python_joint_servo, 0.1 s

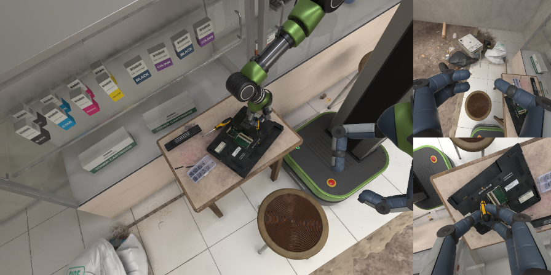R joints -4 10 59 12 -104 15, 430 -174 815, 5 2 -100, 98 -22 5, 0, tips 0 -7 144, 12 14 146, -12 5 146. L joints 10 -3 132 47 -87 79, 558 202 1234, 76 0 -64, 1 -100 1, 38, tips 0 28 129, 12 -27 130, -12 -27 130. Torso joints 822. Camera 734 207 1608, -10 -48 -87, -84 51 -18
right.servo_j([-0.064, 0.169, 1.031, 0.202, -1.821, 0.257])
right.gripper.move(0.000)
right.move_thumb(0.000, -0.007, 0.144)
right.move_index(0.012, 0.014, 0.146)
right.move_middle(-0.012, 0.005, 0.146)
left.servo_j([0.167, -0.044, 2.312, 0.821, -1.520, 1.371])
left.gripper.move(0.038)
left.move_thumb(0.000, 0.028, 0.129)
left.move_index(0.012, -0.027, 0.130)
left.move_middle(-0.012, -0.027, 0.130)
torso.move(0.822)

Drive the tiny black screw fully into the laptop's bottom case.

right.servo_j([-0.160, 0.186, 1.008, -0.164, -1.831, -0.295])
right.move_thumb(0.000, 0.001, 0.141)
right.move_index(0.012, 0.001, 0.141)
right.move_middle(-0.012, 0.004, 0.146)
left.gripper.move(0.037)
left.move_thumb(0.000, 0.028, 0.130)
